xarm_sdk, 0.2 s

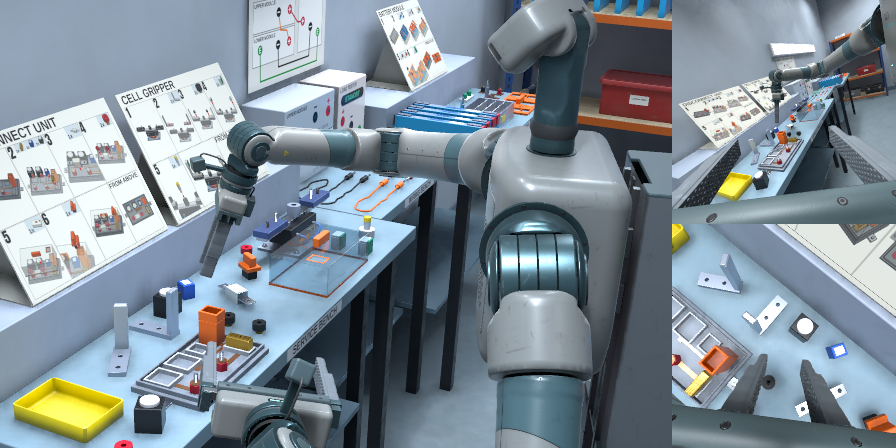R 649 -344 123, 31 8 -95, 29 -96 1, 48. L 397 271 274, 26 -96 -7, -95 -25 -18, 128. Base. Camera 174 1310 868, 13 -93 -36, -99 -15 4
right.set_servo_cartesian([648.5, -344.5, 123.5, 179.5, -18.4, 16.8])
right.set_gripper_position(319)
left.set_servo_cartesian([396.8, 271.3, 274.1, -111.9, -79.0, -143.2])
left.set_gripper_position(850)
base.move(0.0, 0.0, 0.0)

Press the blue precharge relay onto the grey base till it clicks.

right.set_servo_cartesian([685.6, -393.7, 117.4, 179.5, -18.4, 28.3])
left.set_servo_cartesian([396.8, 271.4, 273.7, -111.9, -78.9, -143.3])
